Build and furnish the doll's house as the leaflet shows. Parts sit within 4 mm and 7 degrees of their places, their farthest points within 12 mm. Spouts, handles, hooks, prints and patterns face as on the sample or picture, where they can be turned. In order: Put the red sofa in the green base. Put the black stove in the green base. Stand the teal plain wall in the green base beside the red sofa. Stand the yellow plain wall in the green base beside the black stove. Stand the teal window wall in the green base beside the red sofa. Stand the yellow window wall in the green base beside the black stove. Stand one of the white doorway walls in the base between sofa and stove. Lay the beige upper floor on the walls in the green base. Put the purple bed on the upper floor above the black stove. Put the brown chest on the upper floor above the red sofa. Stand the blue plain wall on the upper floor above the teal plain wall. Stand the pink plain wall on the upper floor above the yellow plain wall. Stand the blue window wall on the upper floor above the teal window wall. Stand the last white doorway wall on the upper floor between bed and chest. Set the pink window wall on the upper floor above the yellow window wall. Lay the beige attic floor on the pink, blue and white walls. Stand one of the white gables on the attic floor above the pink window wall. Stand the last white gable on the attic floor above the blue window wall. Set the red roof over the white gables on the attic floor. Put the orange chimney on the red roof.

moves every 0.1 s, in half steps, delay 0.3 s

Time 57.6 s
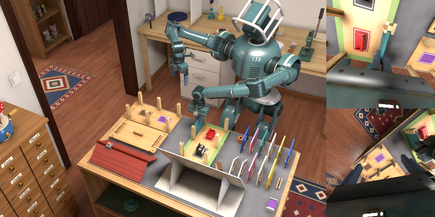C541 R505785641500600500558500419110e499742715 L530832597500600500413500550005e596753569

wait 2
L500492500
L500480500
L500462500
L502446499
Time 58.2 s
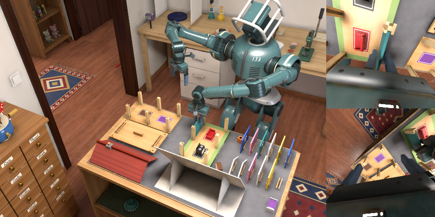C541 R505785641500600500558500419110e499742715 L530832597500600500413500550024e596753569

L513444490
L528454474
L548468454
L566480438
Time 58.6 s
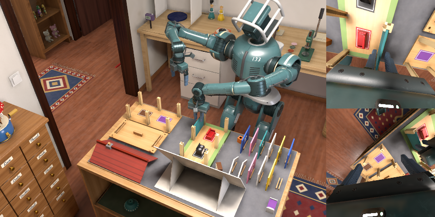C541 R505785641500600500558500419110e499742715 L530824597500600500413500550024e597749569

L576490428
L577496425
L578500427e582490456
L578502427
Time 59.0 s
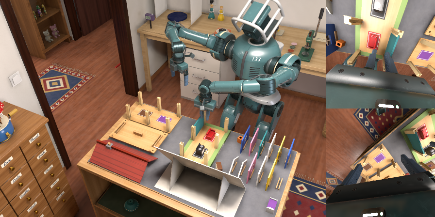C541 R505785641500600500558500419110e499742715 L540817588499600499413500550024e608743561

L578502427
L578502427
L578502427
L578502427
